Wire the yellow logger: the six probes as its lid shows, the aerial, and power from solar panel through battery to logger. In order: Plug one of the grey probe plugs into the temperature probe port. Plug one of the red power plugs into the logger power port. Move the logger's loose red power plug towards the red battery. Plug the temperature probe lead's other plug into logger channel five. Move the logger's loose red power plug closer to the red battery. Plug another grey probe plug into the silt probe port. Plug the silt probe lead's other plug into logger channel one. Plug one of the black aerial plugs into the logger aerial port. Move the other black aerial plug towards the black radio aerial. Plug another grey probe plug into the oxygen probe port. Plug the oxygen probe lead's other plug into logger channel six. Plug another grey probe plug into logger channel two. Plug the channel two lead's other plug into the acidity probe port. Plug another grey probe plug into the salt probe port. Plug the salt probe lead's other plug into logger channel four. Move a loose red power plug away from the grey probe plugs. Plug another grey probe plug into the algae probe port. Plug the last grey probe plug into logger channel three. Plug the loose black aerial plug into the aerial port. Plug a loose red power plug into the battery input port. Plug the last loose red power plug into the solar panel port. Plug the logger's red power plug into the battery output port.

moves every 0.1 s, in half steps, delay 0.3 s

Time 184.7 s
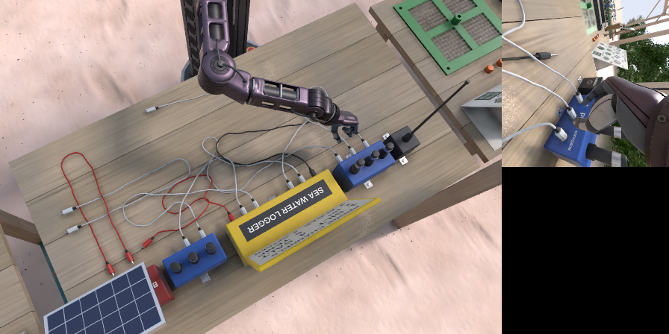C571 R583784368526584451588500547015t512520604i513559605m505536562r492533556l482533550e492732391

B490438468
B490438468
B490442470
B491445471
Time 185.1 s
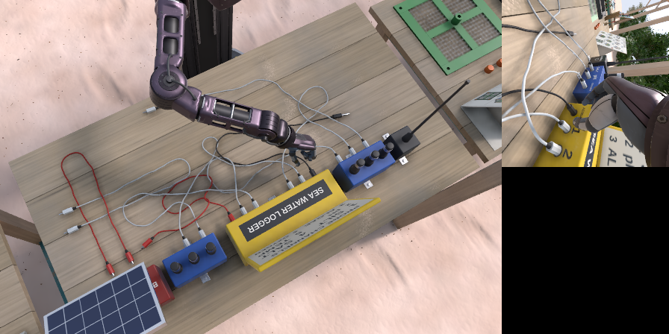C571 R551784349521584449592500539015t512520604i513559605m505536562r492533556l482533550e463732380

B492451475
B494459479
B495467483
B497478488
